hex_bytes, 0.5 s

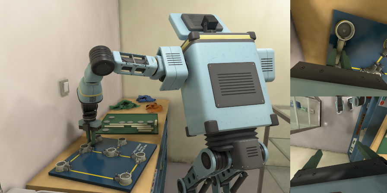R 466 243 1380, 0 100 0, -97 0 -24, 110. L -297 490 1037, 0 100 -1, 95 0 -31, 15. Base. Camera 1249, 0 23 97, 100 2 0

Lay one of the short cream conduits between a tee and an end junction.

8008008008008008000008037FE827800800800EFA800800800
